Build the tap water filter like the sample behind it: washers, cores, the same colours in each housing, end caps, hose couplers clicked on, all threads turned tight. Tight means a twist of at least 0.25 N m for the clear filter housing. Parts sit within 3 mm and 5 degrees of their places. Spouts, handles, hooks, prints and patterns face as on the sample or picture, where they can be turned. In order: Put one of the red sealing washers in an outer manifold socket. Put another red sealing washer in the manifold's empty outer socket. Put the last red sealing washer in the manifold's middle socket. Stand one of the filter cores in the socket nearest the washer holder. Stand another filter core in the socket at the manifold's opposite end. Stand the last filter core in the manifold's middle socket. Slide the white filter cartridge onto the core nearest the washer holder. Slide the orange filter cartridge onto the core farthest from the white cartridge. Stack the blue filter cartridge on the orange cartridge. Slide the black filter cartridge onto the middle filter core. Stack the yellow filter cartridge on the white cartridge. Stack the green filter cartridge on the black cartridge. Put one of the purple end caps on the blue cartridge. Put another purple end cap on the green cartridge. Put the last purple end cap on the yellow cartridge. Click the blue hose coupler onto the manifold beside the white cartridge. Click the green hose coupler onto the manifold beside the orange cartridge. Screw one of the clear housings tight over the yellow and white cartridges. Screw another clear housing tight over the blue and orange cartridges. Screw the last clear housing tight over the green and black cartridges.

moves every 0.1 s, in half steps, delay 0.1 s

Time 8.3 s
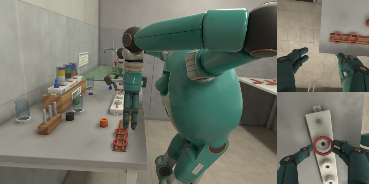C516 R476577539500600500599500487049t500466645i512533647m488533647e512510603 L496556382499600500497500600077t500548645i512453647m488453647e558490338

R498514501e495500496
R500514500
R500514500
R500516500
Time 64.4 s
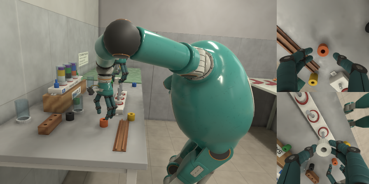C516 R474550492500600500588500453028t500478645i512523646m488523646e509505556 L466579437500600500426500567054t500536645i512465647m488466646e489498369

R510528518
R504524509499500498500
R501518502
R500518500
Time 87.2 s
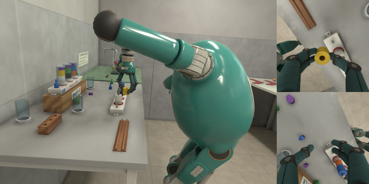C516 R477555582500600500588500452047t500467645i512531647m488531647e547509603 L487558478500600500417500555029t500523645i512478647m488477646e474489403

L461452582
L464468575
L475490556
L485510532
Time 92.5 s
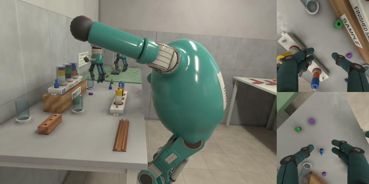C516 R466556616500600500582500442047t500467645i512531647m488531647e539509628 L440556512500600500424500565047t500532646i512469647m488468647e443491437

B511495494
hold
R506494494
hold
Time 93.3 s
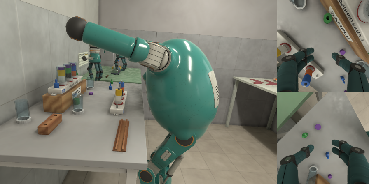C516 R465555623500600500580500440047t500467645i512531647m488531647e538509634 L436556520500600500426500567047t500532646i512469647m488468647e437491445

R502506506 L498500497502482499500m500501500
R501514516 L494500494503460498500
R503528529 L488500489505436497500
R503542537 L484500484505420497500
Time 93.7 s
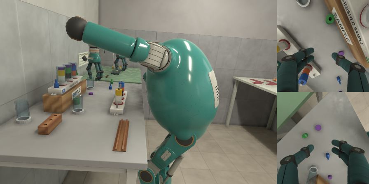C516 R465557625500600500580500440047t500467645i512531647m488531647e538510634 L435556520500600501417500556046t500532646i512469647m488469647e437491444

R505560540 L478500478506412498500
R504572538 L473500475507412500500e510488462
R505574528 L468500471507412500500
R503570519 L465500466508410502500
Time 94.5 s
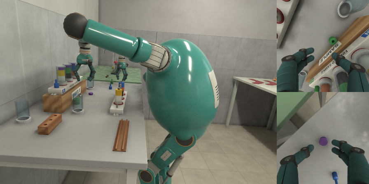C516 R466580635499600500580500440047t500467645i512531647m488531647e541520635 L422556508493599509423500436046t500532646i512469647m488469647e441490429

L473520475504416507500
L481522482502428506500
L491528489499454503500
L496530498501478502500
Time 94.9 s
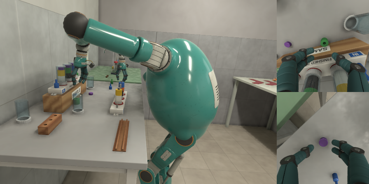C516 R466581635499600500580501440047t500467645i512531647m488531647e541520635 L416561502484599505473500404046t500532646i512469647m488469647e441489427

L500530500
L500526500
L500518500500500500500
L500512500
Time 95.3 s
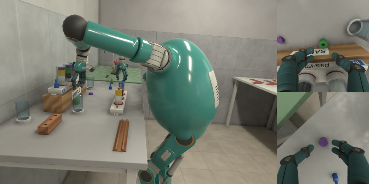C516 R466581635499600500580501440047t500467645i512531647m488531647e541520635 L416567501482598504483501401046t500532646i512469647m488469647e440492428

L500506500
hold
hold
L496508501
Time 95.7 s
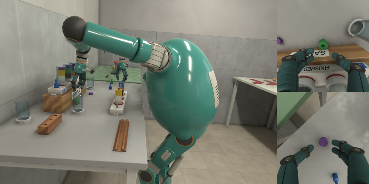C516 R466581635499600500580501440047t500467645i512531647m488531647e541520635 L416568501482598503483500401046t500532646i512469647m488469647e440493428

L491518501
L493528500
L497532499
L500534500e495508511
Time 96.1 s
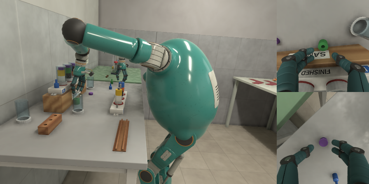C516 R466581635499600500580501440047t500467645i512531647m488531647e541520635 L414573501483598503483500401046t500532646i512469647m488469647e439494429

L500536500
L500536500
L500534500
L500522500
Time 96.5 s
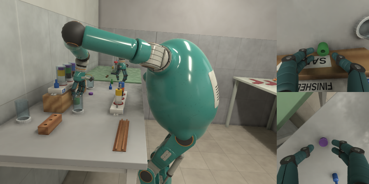C516 R466581635499600500580501440047t500467645i512531647m488531647e541520635 L414581502482598503483500401046t500532646i512469647m488469647e438497430

hold
hold
hold
L502502499
L500506500
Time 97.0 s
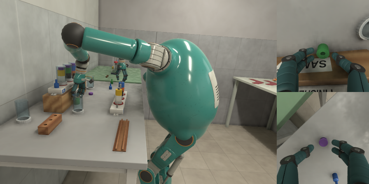C516 R466581635499600500580501440047t500467645i512531647m488531647e541520635 L414582502482598503483500401046t500532646i512469647m488469647e438498431

L500510500
L500512500
L500512500
L500512500
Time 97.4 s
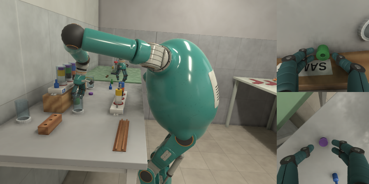C516 R466581635499600500580501440047t500467645i512531647m488531647e541520635 L414585501482598503483500401046t500532646i512469647m488469647e438499431

L500512500
L500512500
L500512500
L500510500
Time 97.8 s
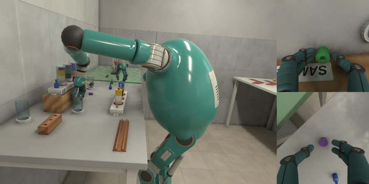C516 R466581635499600500580501440047t500467645i512531647m488531647e541520635 L414587501482598503483500401046t500532646i512469647m488469647e437500432

L500506500
hold
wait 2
Lt500495500i500506500m500505500
hold
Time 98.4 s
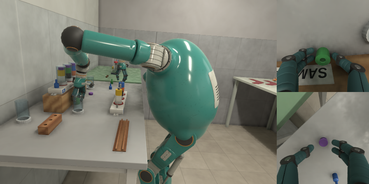C516 R466581635499600500580501440047t500467645i512531647m488531647e541520635 L414588502482598503483500401046t500532646i512469647m488469647e437501432

Lt500495500i500506500m500505500
Lt500495500i500506500m500505500
Lt500495500i500506500m500505500
Lt500495500i500506500m500505500
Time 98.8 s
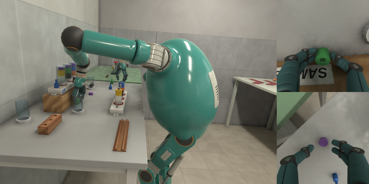C516 R466581635499600500580501440047t500467645i512531647m488531647e541520635 L414588501482598503483500401034t500527646i512476647m488475647e437501432

Lt500500499i500506500m500500499
Lt500498499i500501499m500502499
Lt500493498i500504498m500505498
Lt500488497i500506497m500508498
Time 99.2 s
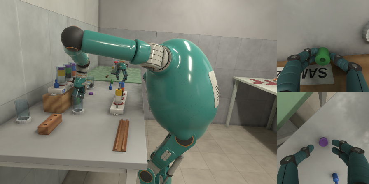C516 R466581635499600500580501440047t500467645i512531647m488531647e541520635 L414588501482598503483500401031t500526646i512480647m488476646e437501432

Li500507498
Lm500508498
hold
hold
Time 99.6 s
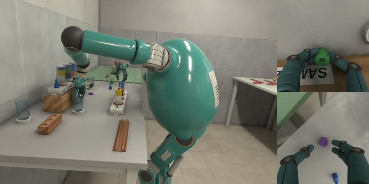C516 R466581635499600500580501440047t500467645i512531647m488531647e541520635 L414588501482598503483500401028t500524645i512480646m488476646e437501432

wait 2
L500490500
L500474500
L500450500
L500424500
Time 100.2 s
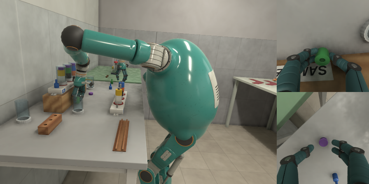C516 R466581635499600500580501440047t500467645i512531647m488531647e541520635 L414587501482598503483500401028t500524645i512480646m488476646e437500431

L512414504499506498500e513456491
L534422511499518498500
L557432517498532501500
L577440521500544500500
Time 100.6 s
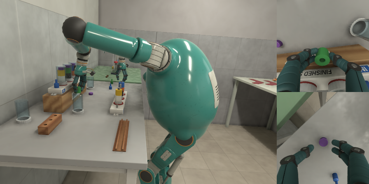C516 R466581635499600500580501440047t500467645i512531647m488531647e541520635 L416571502483598504480500402028t500524645i512480646m488476646e440492429

L592446525500552500500
L597454526499554498500t500490497i500507498m500509498
L600456527499554498500t500488497i500508498m500510498
L601460528499554498500t500487495i500509497m500511497e503470519
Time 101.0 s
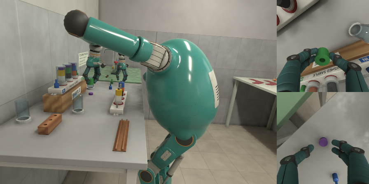C516 R466581635499600500580501440047t500467645i512531647m488531647e541520635 L436558508485598510444500417028t500524645i512480646m488476646e442487428

L601466528500556500500t500488496m500510497
L604470529500556500500t500490497i500507498m500509498
L601478528501554497500
L594488526501554497500
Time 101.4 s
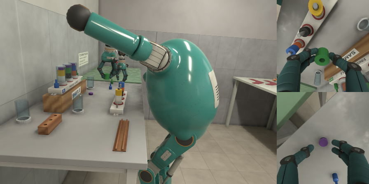C516 R466581635499600500580501440047t500467645i512531647m488531647e541520635 L456551513489598514418499443028t500523645i512480646m488476647e442481435

L577502521501548497500t500489496i500508497m500510497
L548514514500536500500t500491497i500507498m500509498
L526516507500524500500
L508510502
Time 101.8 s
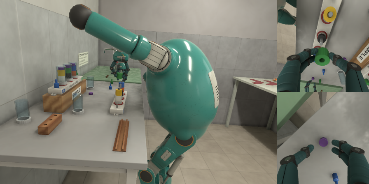C516 R466581635499600500580501440047t500467645i512531647m488531647e541520635 L474549518495598517403500476028t500523645i512480646m488476647e441480444

L500504500501502497500
L500500500
hold
L500508493
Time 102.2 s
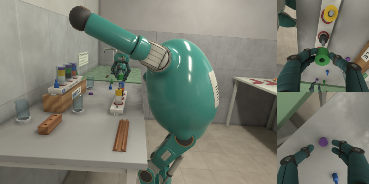C516 R466581635499600500580501440047t500467645i512531647m488531647e541520635 L476551519497598517401500483028t500524645i512480646m488477647e440481445

L499522481503500501500e499506477
L501528480504500499500
L502524489
L501520497
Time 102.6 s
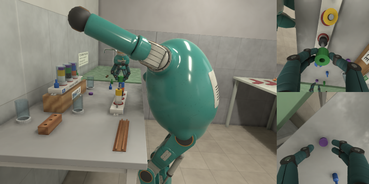C516 R466581635499600500580501440047t500467645i512531647m488531647e541520635 L476555516497598519401501483028t500524645i512480646m488477647e440482442

L500516500
L500520500
L500528500
L500536500
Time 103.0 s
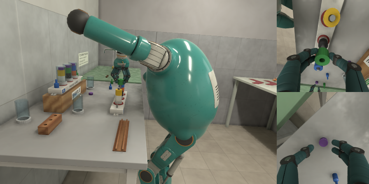C516 R466581635499600500580501440047t500467645i512531647m488531647e541520635 L476559515497598519401501483028t500524645i512480646m488477647e439485442

L499540498
L499534498
L500522500
L500512500
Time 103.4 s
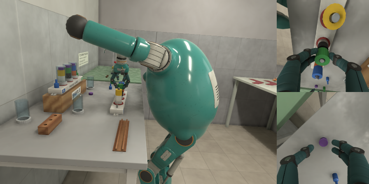C516 R466581635499600500580501440047t500467645i512531647m488531647e541520635 L476567515497598519401501483028t500524645i512480646m488477647e437490444

hold
hold
hold
R500512500t500505500i500495500m500495500 Lt500495499i500503499m500504499
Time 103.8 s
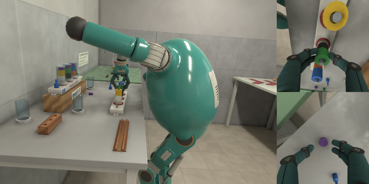C516 R466581635499600500580501440047t500467645i512531647m488531647e541520635 L476568515497598519401501483028t500524645i512480646m488477647e437491444

R500524500 L500498500t500499500i500501500m500501500
R500532500t500505500i500495500m500495500 L500496500t500501500i500498500m500498500
R500532500t500505500i500495500m500495500 L500492500t500503500i500497500m500497500
R500524500t500505500i500495500m500495500 L500482500t500504500i500496500m500496500
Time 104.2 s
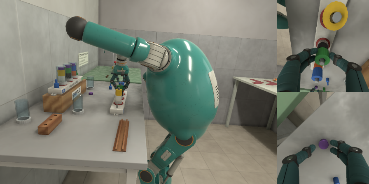C516 R466586636499600500580501440037t500472645i512526647m488526646e541522635 L476568515497598519401501483031t500525646i512479647m488475647e437491444

R500514500t500505500i500495500m500495500 L499470498t500508500i500490500m500493500
Rt500505500i500495500m500495500 L493452490498492501500t500509500i500488500m500491500e513464477
Rt500505500i500495500m500495500 L484436480497482499500e521456459
Rt500505500i500495500m500495500 L469432461496468498500
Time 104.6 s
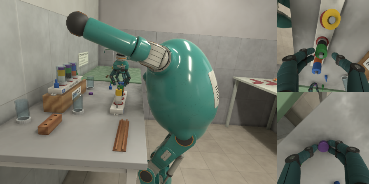C516 R466589636499600500580501440025t500478646i512521647m488521647e541524635 L475560514496598518402500479048t500534646i512469647m488467647e438487442

Rt500504499i500497499m500497499 L452438443494456499500m500499500
R501506497499500498500t500514494i500490496m500490496 L443452433493452497500
R500496500t500523489i500483493m500483493 L434456434493450497500
R499486498t500526487i500480492m500480492 L428464433492450496500
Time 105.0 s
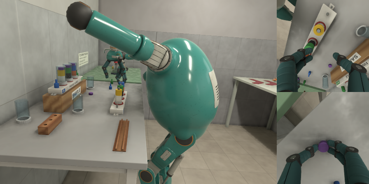C516 R466589635499600500580500440021t500480645i512519646m488519646e540523635 L464547501493599514414501450053t500536646i512465647m488465647e446481425

R500474493t500525488i500480492m500480492 L423470436492450496500
R503460469 L420476438495450496500
R505450443t500524489m500479492 L415480439495450496500
R505448422 L413484443495450496500
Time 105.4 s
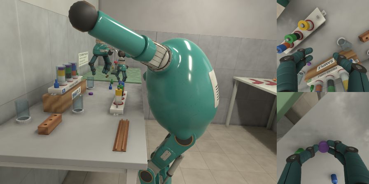C516 R466582631499600500580501440019t500482644i512518646m488519646e541521635 L448540487493600507438502421053t500536646i512465647m488465647e453483409

R506448409 L408486446495450496500
R507450403 L406490450495450496500
R506456402 L406492453497450495500
R507458399 L404496458498450494500
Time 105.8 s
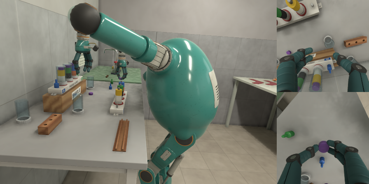C516 R468571611499600500580501440019t500482644i512518646m488519646e540517635 L428538476496600502471501404053t500536646i512465647m488465647e456485404

R507458399 L401498463498450494500e486500519
R507462399e458486485 L398502467498452494500e480498528
R508464398 L398504470499450496500
R508462398 L400510476501450497500
